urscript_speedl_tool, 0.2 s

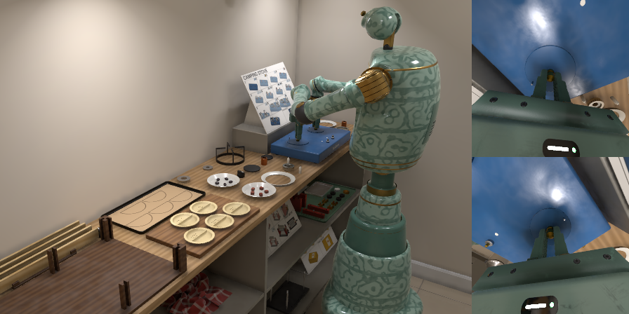R 410 762 2373, 0 100 1, -43 -1 90, 14. L 300 762 2202, 0 100 1, 23 1 -97, 14. Base. Camera 1706, 0 37 93, 100 0 0

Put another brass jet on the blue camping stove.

speedl(in_tool([0.002, -0.002, 0.000, 0.00, 0.00, 2.23]), a=5) # right
rq_move(238) # right
speedl(in_tool([0.001, -0.003, 0.000, -0.01, 0.01, 2.24]), a=5) # left
rq_move(239) # left
set_base([0.000, 0.000, 0.00])
